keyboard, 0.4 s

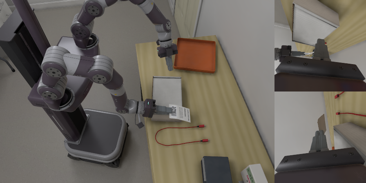R 105 973 545, 98 17 -6, -17 99 2, 0. L 130 950 794, 17 83 -53, 97 -4 25, 0. Base. Camera 1115, -4 83 56, 100 5 0

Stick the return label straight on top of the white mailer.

R> a30 f2 w86 x1
